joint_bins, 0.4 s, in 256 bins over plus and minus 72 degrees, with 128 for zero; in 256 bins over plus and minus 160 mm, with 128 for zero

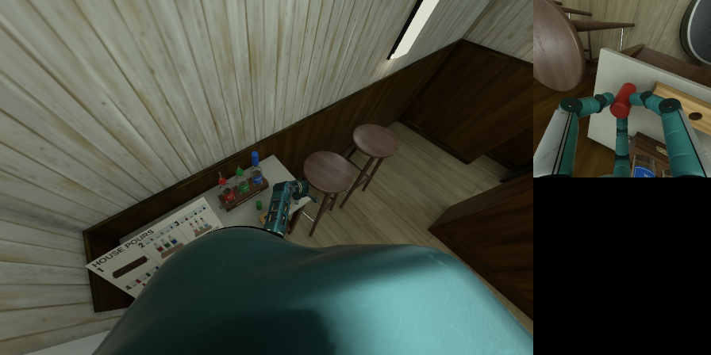R joints 39 9 81 -43 -53 -107, 396 -338 888, 20 -22 -95, 5 98 -21, 27, tips 0 -23 152, 18 11 152, -19 11 151. Torso joints 828. Base. Camera 92 -28 1708, 47 -22 -85, -41 -91 0

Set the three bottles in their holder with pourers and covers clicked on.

124 124 139 131 122 122 20 128 128 128 128 128 128 128 128 128 128 128 128 128
